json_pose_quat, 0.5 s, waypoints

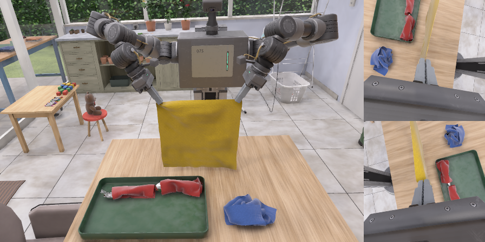R 548 -224 352, 0 53 -85, 100 0 0, 2. L 546 81 354, -1 -50 -86, -100 0 1, 2. Base. Camera 1459 -66 756, -88 -7 -48, -6 100 -4
{"right": {"position": [0.548, -0.224, 0.352], "rotation": [0.195, -0.678, -0.681, -0.196], "gripper": 0.002}, "left": {"position": [0.546, 0.081, 0.354], "rotation": [0.186, 0.683, -0.682, 0.182], "gripper": 0.002}, "base": [0.000, 0.000, 0.000]}

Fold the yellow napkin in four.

{"right": {"position": [0.519, -0.224, 0.306], "rotation": [0.194, -0.677, -0.682, -0.197], "gripper": 0.000}, "left": {"position": [0.517, 0.081, 0.307], "gripper": 0.003}}
